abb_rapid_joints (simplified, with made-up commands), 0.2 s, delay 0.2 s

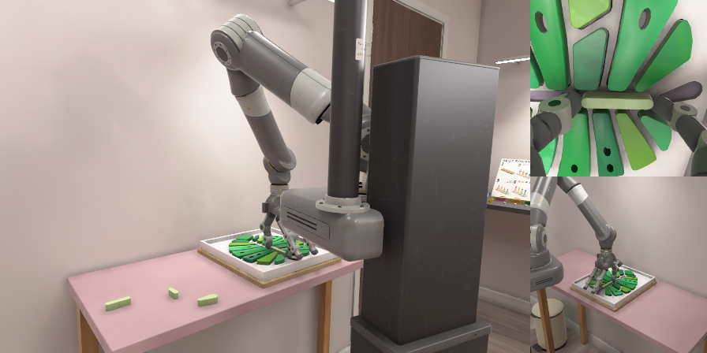R joints -53 50 -53 133 62 46 96, 433 27 901, -2 0 -100, -97 -25 2, 74, tips 0 -51 175, 30 126 155, 0 46 179, -30 126 156. Torso joints 859. Base. Camera -535 515 1259, 91 -41 -12, -41 -91 1
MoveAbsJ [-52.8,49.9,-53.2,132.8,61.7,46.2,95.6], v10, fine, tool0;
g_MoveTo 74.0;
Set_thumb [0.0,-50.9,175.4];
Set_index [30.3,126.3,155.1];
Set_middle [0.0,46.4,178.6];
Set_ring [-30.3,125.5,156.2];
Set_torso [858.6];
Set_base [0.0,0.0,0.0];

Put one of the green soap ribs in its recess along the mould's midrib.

MoveAbsJ [-52.7,50.0,-53.1,132.7,61.8,46.2,95.5], v10, fine, tool0;
g_MoveTo 99.2;
Set_thumb [0.0,-68.4,174.4];
Set_index [30.3,126.4,155.1];
Set_middle [0.0,58.5,177.6];
Set_ring [-30.3,126.7,155.8];
